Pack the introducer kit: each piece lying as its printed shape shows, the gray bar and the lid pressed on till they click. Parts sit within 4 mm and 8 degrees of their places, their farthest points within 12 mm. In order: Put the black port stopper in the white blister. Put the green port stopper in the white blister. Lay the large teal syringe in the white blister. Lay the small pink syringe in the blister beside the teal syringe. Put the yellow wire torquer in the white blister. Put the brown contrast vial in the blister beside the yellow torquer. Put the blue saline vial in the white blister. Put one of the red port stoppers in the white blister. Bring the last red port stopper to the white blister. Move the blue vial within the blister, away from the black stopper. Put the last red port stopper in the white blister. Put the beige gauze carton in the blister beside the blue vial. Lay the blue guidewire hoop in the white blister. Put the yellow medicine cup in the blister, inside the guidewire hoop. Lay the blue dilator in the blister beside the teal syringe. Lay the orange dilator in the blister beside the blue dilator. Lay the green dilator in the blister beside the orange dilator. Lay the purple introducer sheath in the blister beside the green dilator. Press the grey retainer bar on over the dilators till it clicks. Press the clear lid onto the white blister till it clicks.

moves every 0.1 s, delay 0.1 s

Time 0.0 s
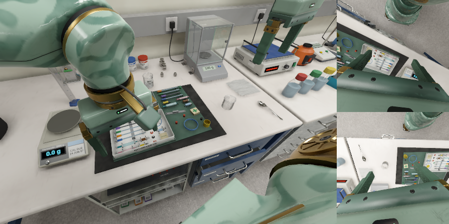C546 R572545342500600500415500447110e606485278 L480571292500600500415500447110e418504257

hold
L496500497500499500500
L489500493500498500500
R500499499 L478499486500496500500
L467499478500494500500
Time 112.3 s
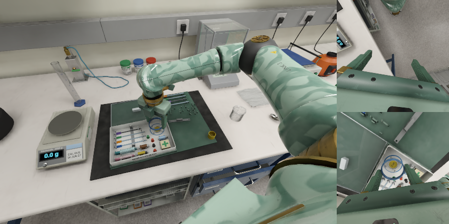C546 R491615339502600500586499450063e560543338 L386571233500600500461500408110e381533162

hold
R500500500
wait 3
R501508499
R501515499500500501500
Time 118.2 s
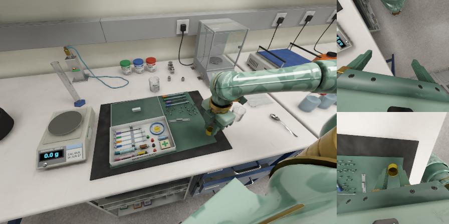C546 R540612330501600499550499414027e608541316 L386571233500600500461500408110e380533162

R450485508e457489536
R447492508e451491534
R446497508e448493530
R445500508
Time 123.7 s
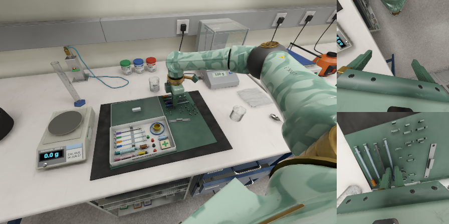C546 R511623376501600500526500403010e567546337 L386571233500600500461500408110e381533162

hold
hold
R500499499500500500490
hold
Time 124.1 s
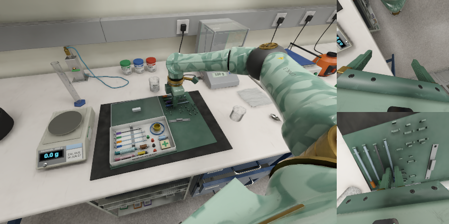C546 R511623376501600501526500403010e567546337 L386571233500600500461500408110e381533162

hold
hold
R500499500
R500493500
R499486498
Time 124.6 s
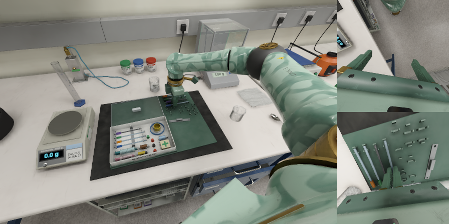C546 R511623376501600500526500403004e567546337 L386571233500600500461500408110e381533162

R494482491
R486480483
R477484473
R470489466
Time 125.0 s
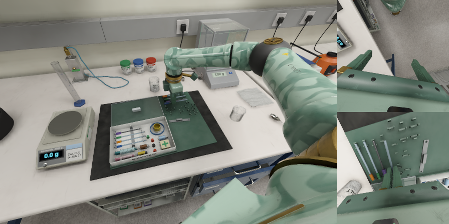C546 R507615371501600501526501403004e566542337 L386571233500600500461500408110e381533162

R467493463
R467495462
R467498461e476493502
R467499461
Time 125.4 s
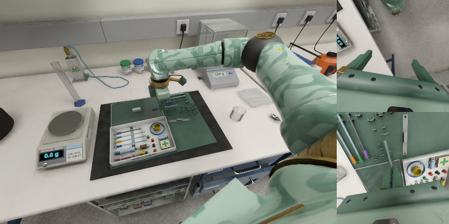C546 R492613355501600501526500403004e558539338 L386571233500600500461500408110e381533162

R467499461
R468500461
R467501462
R467502462
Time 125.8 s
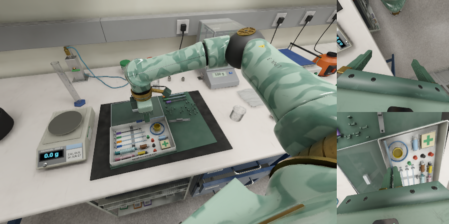C546 R479613341501600501526500403004e548538338 L386571233500600500461500408110e381533162

R469504464
R472506467
R480507476
R488508485
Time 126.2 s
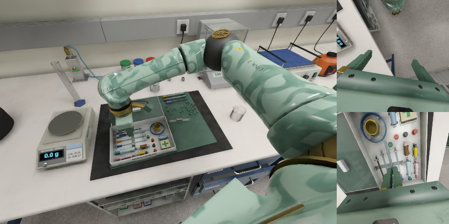C546 R464615324502600501526501403004e530539335 L386571233500600500461500408110e381533162

R495507493
R499505498
hold
R500501500
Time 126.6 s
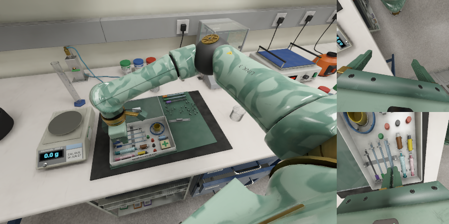C546 R462618321501600501526500403004e529541334 L386571233500600500461500408110e381533162

hold
hold
hold
R501504500
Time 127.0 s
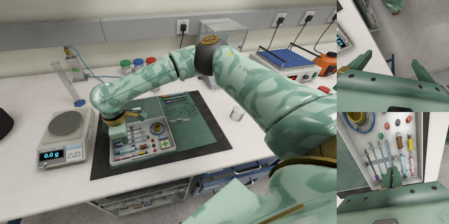C546 R462618321501600501526501403004e529541334 L386571233500600500461500408110e381533162

R501509499
R500510499
R500507500
R500504500
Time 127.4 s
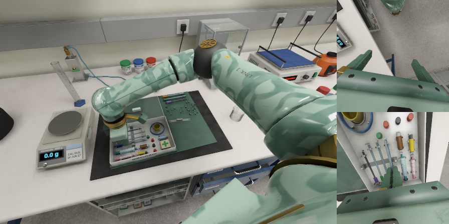C546 R462622321501600501526501403004e528544334 L386571233500600500461500408110e381533162

R501502500
R501501500
hold
hold
R500500499500499500510
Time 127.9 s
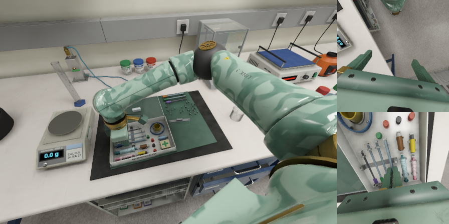C546 R462623321501600501526501403004e528544334 L386571233500600500461500408110e381533162

R500500499500499500505
hold
hold
R501495500
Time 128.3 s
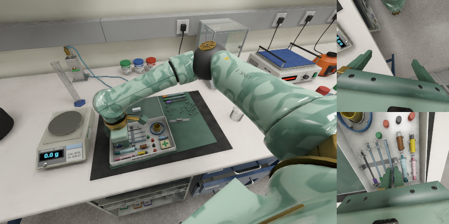C546 R462623321501600501527501404009e528544334 L386571233500600500461500408110e381533162

R501488501
R505483509
R513482522
R521484534500500500505
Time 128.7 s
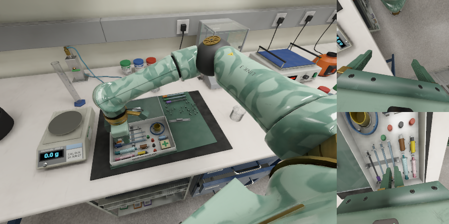C546 R465617326501600501527501404009e533540336 L386571233500600500461500408110e381533162

R526489543
R528493547
R528496547
R528498547
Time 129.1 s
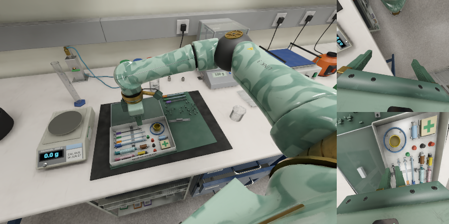C546 R477613345501600500527500404014e545540338 L386571233500600500461500408110e381533162

R529499548500500500500
R529499548e517501501
R529500547
R528501547
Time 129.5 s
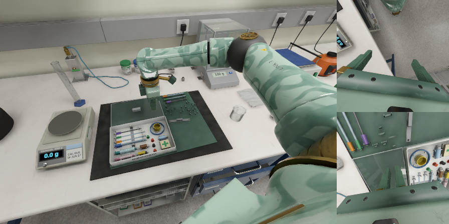C546 R488613363501600500527500404014e552541338 L386571232500600500461500408110e381533162

R528502547
R527503546
R527504545
R522506537
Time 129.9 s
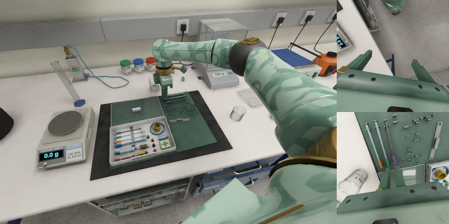C546 R502614386501600500527499404014e553545338 L386571232500600500461500408110e381533162

R515509525
R508508515
R502505506
R500502501
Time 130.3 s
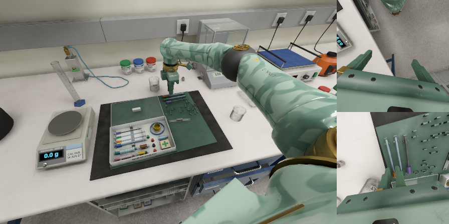C546 R506617394501600500527500404014e549548338 L386571232500600500461500408110e381533162

R499501499500500500500
hold
hold
hold
R501506499500501500500
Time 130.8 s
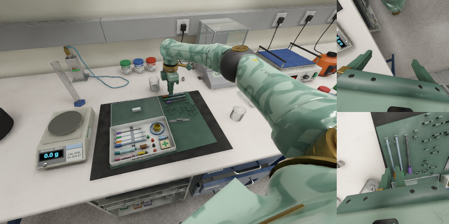C546 R506617394501600500527500404014e549548338 L386571232500600500461500408110e381533162

R502512499
R502512499501501500500
R501507500
R500505499
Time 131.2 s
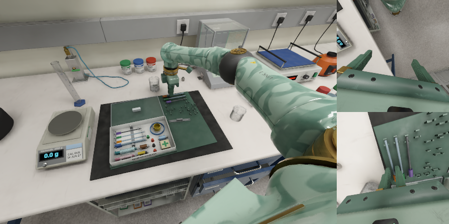C546 R507622393501600501526500403014e549550337 L386571232500600500461500408110e381533162

R500504499
hold
hold
R500499500500500500486
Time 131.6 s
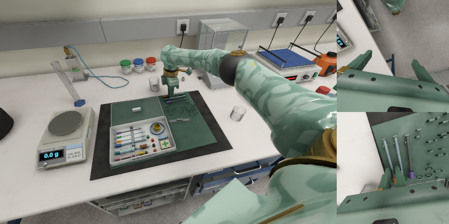C546 R507623393501600501526500403014e549551337 L386571232500600500461500408110e381533162

hold
hold
hold
R500498499
R500492499
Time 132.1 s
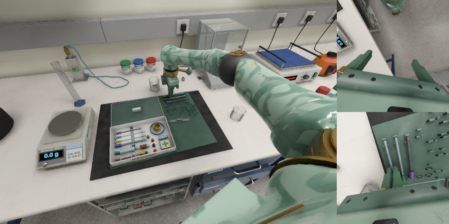C546 R507623393501600501526500403004e549551337 L386571232500600500461500408110e381533162

R499485497
R491481487e507485502
R483481475
R477486464
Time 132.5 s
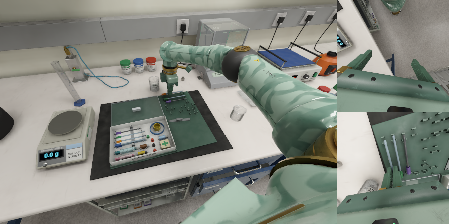C546 R504617390501600501526501403004e552546338 L386571233500600500461500408110e381533162

R473491457
R471494454
R470497454
R470498454e488491500
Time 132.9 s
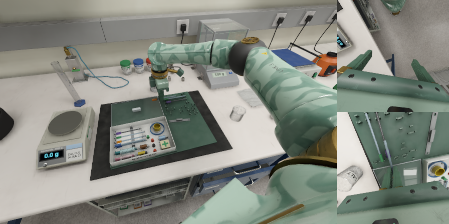C546 R493614374501600501526501403004e554543338 L386572233500600500461500408110e381533162

R469499454
R470499455
R470500454
R470500455
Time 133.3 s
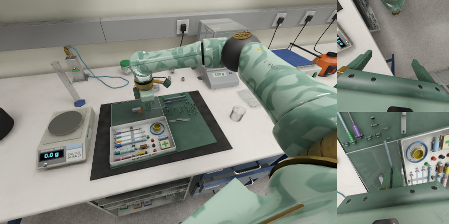C546 R478614352501600501526501403004e544540338 L386571233500600500461500408110e381533162

R470501455
R472503457
R475504460
R481507470
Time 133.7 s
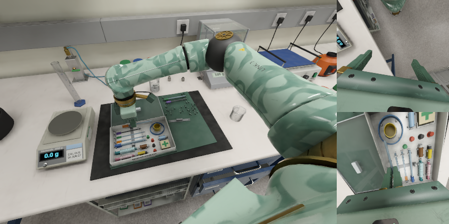C546 R465615333501600501525501403004e532540336 L386572233500600500461500408110e381533162

R488509481
R495508492
R499505498
R500502500
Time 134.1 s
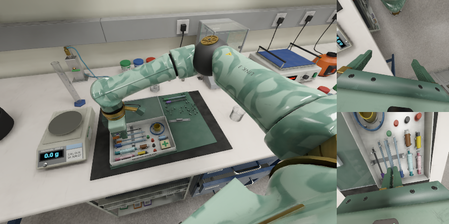C546 R461618326501600501526500403004e528542334 L386571233500600500461500408110e381533162

R500501500
hold
hold
hold
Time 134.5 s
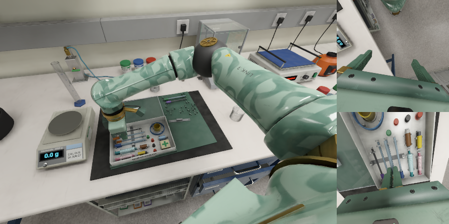C546 R460619326501600501526500403004e528542334 L386571233500600500461500408110e381533162

R502504500500499500500
R502508499
R501509499
R501507500
R501504500
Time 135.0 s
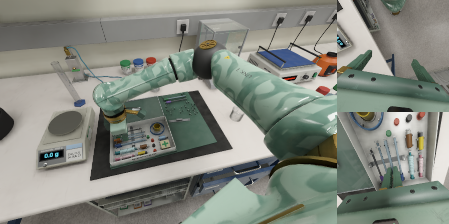C546 R461622326501600501527500404004e528544334 L386571233500600500461500408110e381533162

R500502500
R500501500
hold
hold
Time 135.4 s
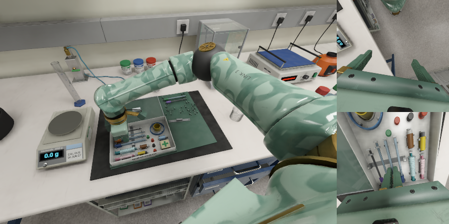C546 R461623326501600501527500404004e528545334 L386571233500600500461500408110e381533162

R500499500500500500510
R500499500500500500505
hold
R501500499
R501499499
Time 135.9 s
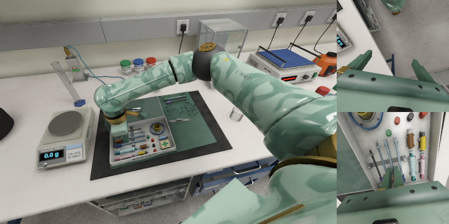C546 R461623327501600501527500404009e528545334 L386571233500600500461500408110e381533162

R501493500
R502485502
R509481511
R517482522500500500505
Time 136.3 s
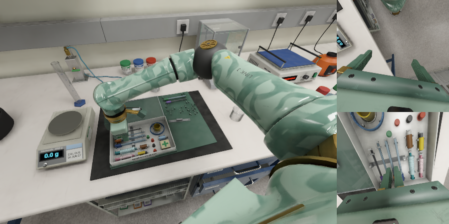C546 R462619327501600501526500404009e531542335 L386572233500600500461500408110e381533162

R525485532
R530490538
R532494541
R532496542
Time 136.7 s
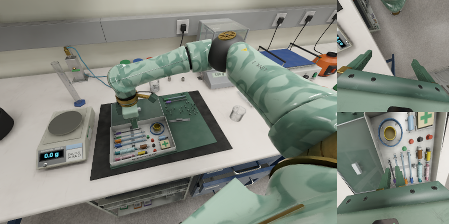C546 R473613342501600500526500404014e544540338 L386571233500600500461500408110e381533162

R532498542e525498502
R532499541
R532499541
R533500541
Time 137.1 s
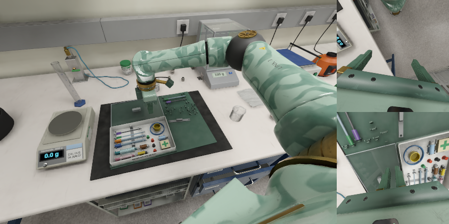C546 R487613360501600500526500404014e554540338 L386572233500600500461500408110e381533162

R533501542
R532502541
R530503539
R527505536
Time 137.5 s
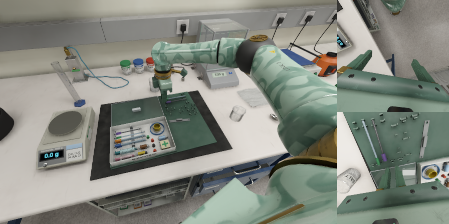C546 R502613378501600500527500404014e559543338 L386572233500600500461500408110e381533162

R521507527
R513508516
R505506507
R501504502
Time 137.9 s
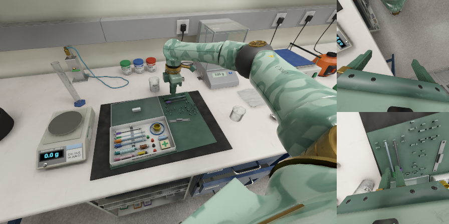C546 R510616388501600500527500404014e558546338 L386572233500600500461500408110e381533162

R500502500
hold
hold
hold
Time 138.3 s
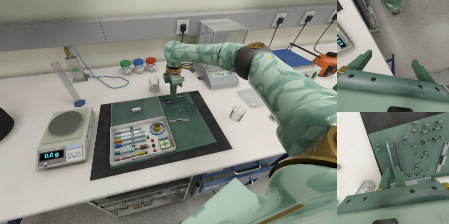C546 R510617388501600500527500404014e558546338 L386572233500600500461500408110e381533162

R500507500
R500513500
R500513500
R501509499
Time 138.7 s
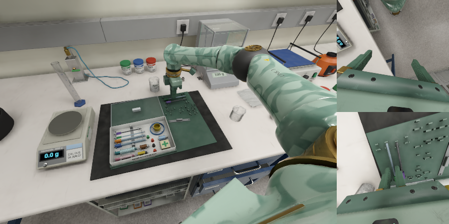C546 R510622388501600500527500404014e557549338 L386572233500600500461500408110e381533162

R501506499
R500504500
R500502500
hold
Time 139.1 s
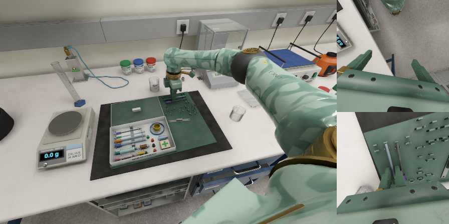C546 R510624388501600500527500404014e557550338 L386572233500600500461500408110e381533162

R501499499500500500486
hold
hold
R500500500
R500499500
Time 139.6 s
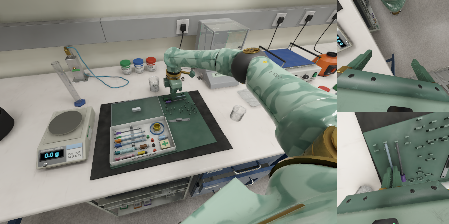C546 R510624388501600500526500404004e557550338 L386572233500600500461500408110e381533162

R500493499
R499486498e503489501
R492482490
R484481480
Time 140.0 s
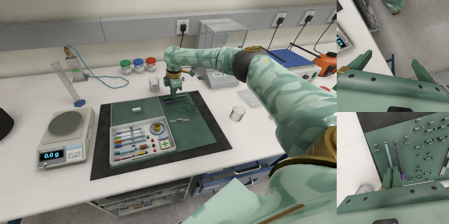C546 R510621388501600501527500404004e558548338 L386572233500600500461500408110e381533162

R476485471
R470490465
R468494461
R468496461
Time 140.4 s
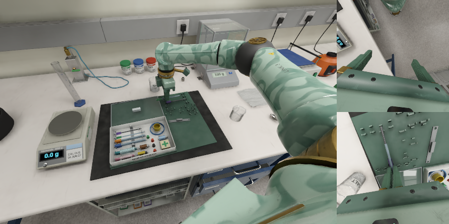C546 R499615377501600501526501404004e558543338 L386572233500600500461500408110e381533162

R468497460
R467499460e479493500
R467499461
R468499461
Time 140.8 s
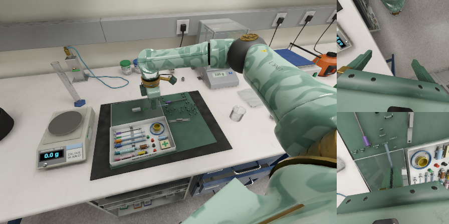C546 R485614360501600501526500404004e551541338 L386572233500600500461500408110e381533162

R468500461
R468501462
R469503464
R473505467
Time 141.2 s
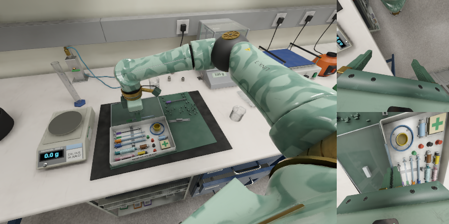C546 R469614341501600501526500404004e536540336 L386572233500600500461500408110e381533162

R481507476
R488508485
R494507493
R499505498
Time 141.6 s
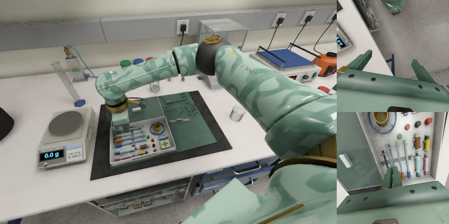C546 R461617332501600501526500404004e529542335 L386572233500600500461500408110e381533162

hold
R501501500
hold
hold
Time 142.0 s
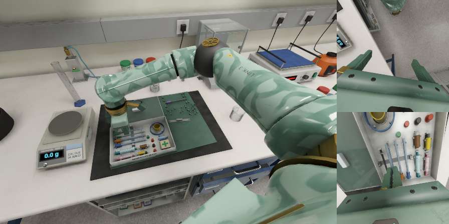C546 R461619332501600501526500404004e529543335 L386572233500600500461500408110e381533162

hold
R500504500
R500509500
R500510500
R501507500
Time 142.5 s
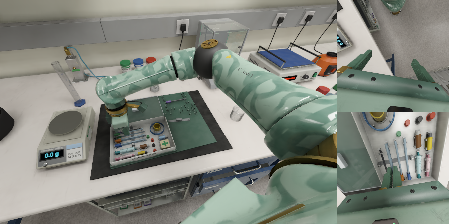C546 R461621332501600501527500404004e529545334 L386572233500600500461500408110e381533162

R501504500
hold
R500501499
hold
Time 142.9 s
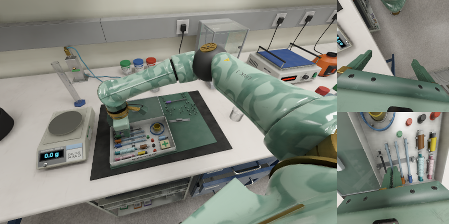C546 R461623332501600501526500404004e529546334 L386572233500600500461500408110e381533162

hold
R500500500500500499500
hold
R501500500500500500510
R501500500500500500505
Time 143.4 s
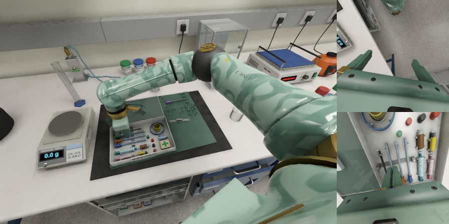C546 R461623332502600501526500404004e529545334 L386572233500600500461500408110e381533162

hold
hold
R500495500
R500488500
